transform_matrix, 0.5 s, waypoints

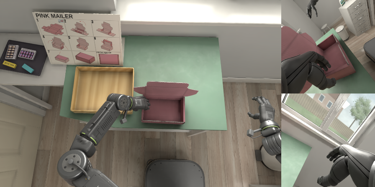R 482 -237 974, 45 7 -89, 87 -24 43, 55, tips 13 6 104, 17 73 105, 4 74 106, -11 74 102, -23 74 92. L 484 259 870, 0 1 -100, -22 98 1, 29, tips 12 -19 104, 17 -61 105, 3 -60 106, -11 -61 102, -23 -62 92. Base. Camera 282 252 1829, 28 1 -96, 2 -100 0
right matrix: 0.179 0.873 0.454 0.482 0.969 -0.235 0.070 -0.237 0.168 0.427 -0.888 0.974; gripper: 0.055; thumb: 0.013 0.006 0.104; index: 0.017 0.073 0.105; middle: 0.004 0.074 0.106; ring: -0.011 0.074 0.102; little: -0.023 0.074 0.092
left matrix: -0.977 -0.215 -0.002 0.484 -0.215 0.977 0.009 0.259 0.000 0.009 -1.000 0.870; gripper: 0.029; thumb: 0.012 -0.019 0.104; index: 0.017 -0.061 0.105; middle: 0.003 -0.060 0.106; ring: -0.011 -0.061 0.102; little: -0.023 -0.062 0.092
base: 0.000 0.000 0.000

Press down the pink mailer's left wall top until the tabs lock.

right gripper: 0.054; index: 0.018 0.073 0.105; middle: 0.004 0.073 0.106; little: -0.023 0.075 0.091
left matrix: -0.948 -0.319 -0.002 0.483 -0.319 0.948 0.000 0.261 0.002 0.001 -1.000 0.848; gripper: 0.030; thumb: 0.011 -0.018 0.104
base: 0.000 -0.001 0.000
